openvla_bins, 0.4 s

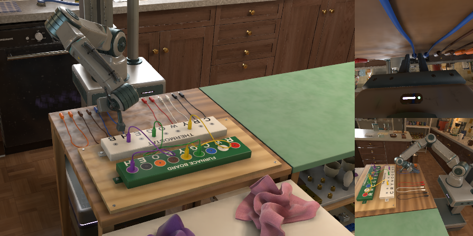R -254 -38 1592, -41 12 91, -89 18 -42, 22. Base. Camera 770, 5 -87 -49

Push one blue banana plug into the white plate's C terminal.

128 128 128 129 128 128 0 128 128 128
